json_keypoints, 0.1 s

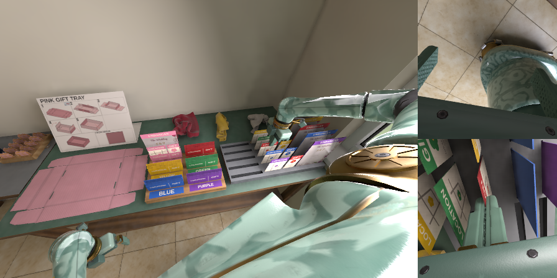R 325 -534 915, 0 0 -100, -93 37 0, 1. L 346 264 736, 0 0 -100, 0 -100 0, 110. Base. Head -32 48. Camera 113 -42 1434, 57 -35 -74, -53 -85 0
{"right": {"points": [325.3, -534.0, 1034.8, 335.0, -538.2, 914.8, 315.9, -530.6, 914.8]}, "left": {"points": [345.9, 263.8, 855.7, 345.8, 198.8, 735.7, 345.8, 328.8, 735.7]}, "base": [0.0, 0.0, 0.000], "head": [-0.559, 0.837]}

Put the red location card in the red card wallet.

{"right": {"points": [325.3, -533.8, 1034.8, 334.7, -537.9, 914.8, 316.1, -530.5, 914.8]}, "left": {"points": [345.9, 263.8, 855.7, 345.9, 198.8, 735.7, 345.9, 328.8, 735.7]}, "base": [-0.1, -0.1, 0.000]}
